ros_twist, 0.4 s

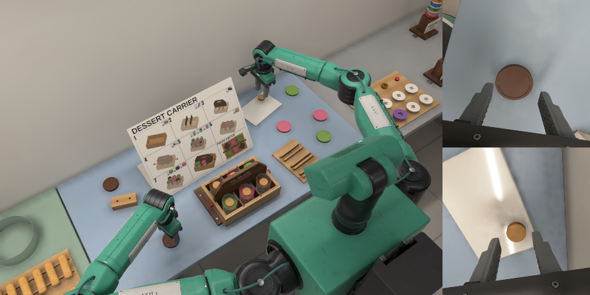R 787 -301 54, -1 0 -100, 100 1 -1, 42. L 432 334 52, 1 0 -100, 96 27 1, 61. Base. Camera -158 456 1280, 52 -30 -80, -53 -84 -3

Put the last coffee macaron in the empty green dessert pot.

right_twist: {linear: {x: 0.001, y: 0.001, z: -0.062}, angular: {x: 0.00, y: 0.00, z: 0.00}}
right_gripper: {position: 0.042}
left_twist: {linear: {x: 0.000, y: 0.000, z: 0.000}, angular: {x: 0.00, y: 0.00, z: 0.00}}
left_gripper: {position: 0.061}
cmd_vel: {linear: {x: 0.000, y: 0.000}, angular: {z: 0.000}}
